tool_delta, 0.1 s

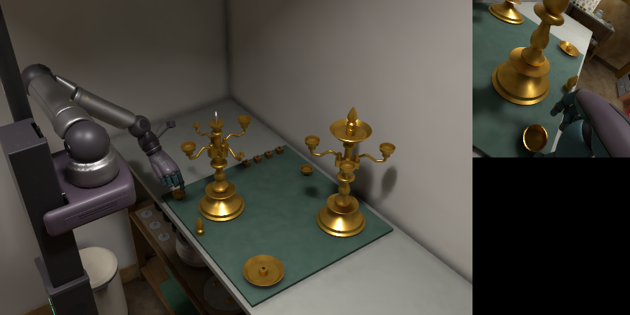R -244 1172 1465, 14 99 10, 61 -1 -80, 41, tips 15 8 124, 15 85 126, 6 44 74, -10 40 66, -21 39 59. Base. Camera 1258, -2 59 81, 100 3 0

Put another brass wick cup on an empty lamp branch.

R500500508500500500499t500500500i500500500m500500499r500500500l501500500 B500500500
